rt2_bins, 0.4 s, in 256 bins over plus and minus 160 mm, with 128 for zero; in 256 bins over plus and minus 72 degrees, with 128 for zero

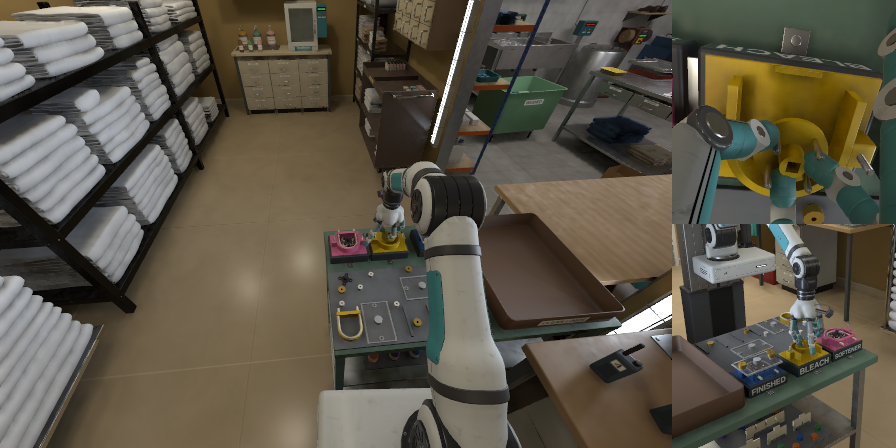R 726 -30 943, 6 -5 -100, -65 -76 0, 24, tips 0 -19 145, 95 -31 143, 12 17 147, -12 16 147, -98 -32 141. Base. Camera 26 185 1673, 72 -2 -70, -2 -100 0

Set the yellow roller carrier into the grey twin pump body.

0 128 129 124 128 128 128 241 128 127 128 128 128 128 128 128 128 128 128 128 128 128 128 128 128 128
